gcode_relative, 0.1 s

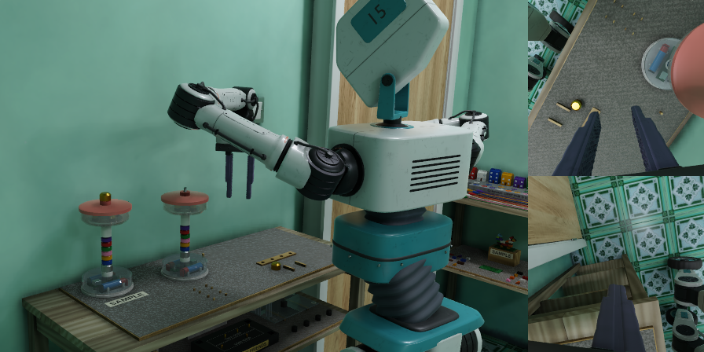R 420 -319 106, 0 0 -100, -98 18 0, 0. L 431 184 232, 1 1 -100, 66 75 1, 42. Base. Camera -855 1059 621, 78 -58 -21, -59 -81 3

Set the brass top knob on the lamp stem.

T1 G91 G1 X0.0 Y0.0 Z0.0 A0.0 B0.0 C0.0 S0.4
T2 G91 G1 X-4.7 Y-11.3 Z-16.7 A0.1 B-0.2 C10.3 S41.8
